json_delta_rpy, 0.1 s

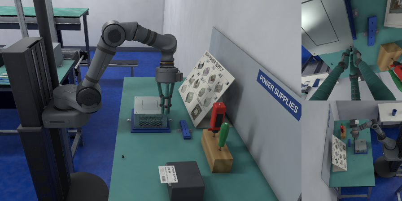R 527 -123 112, 0 -29 -96, 86 48 -15, 12. Base. Camera 400 -1067 688, 5 87 -48, 100 -4 3

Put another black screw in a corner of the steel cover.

{"arm": {"position": {"x": -0.1, "y": 0.3, "z": 0.3}, "rotation": {"roll": 3.9, "pitch": 0.0, "yaw": 0.0}, "grip": 0.08}}
